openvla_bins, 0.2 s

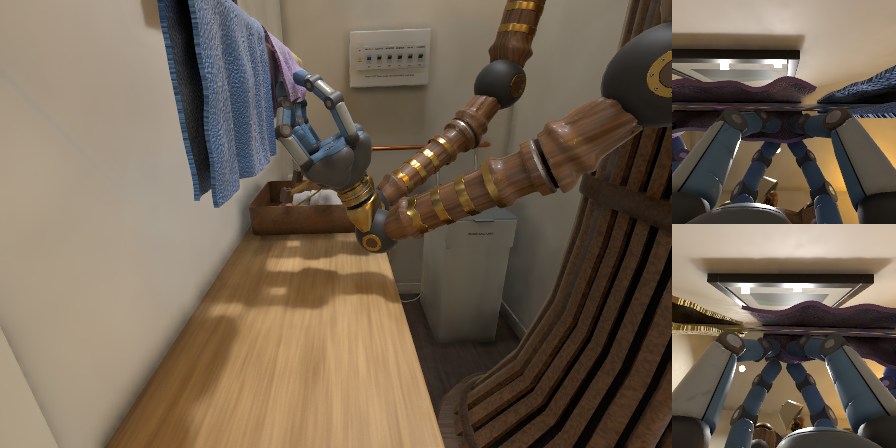R -61 -273 682, -50 -83 -25, 58 -10 -81, 20, tips 0 -21 177, 17 0 175, 0 18 175, -18 0 175. L -64 -215 528, -50 -81 -31, -62 58 -52, 21, tips 0 21 177, 20 0 176, 0 -20 176, -20 0 177. Base. Camera 1202, -3 -93 -36

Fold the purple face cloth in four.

129 128 128 128 128 128 33 128 128 128 129 128 128 128 129 128 128 128 128 129 128 128 128 128 128 40 128 133 130 133 128 130 128 124 129 123 128 129 128 128 128
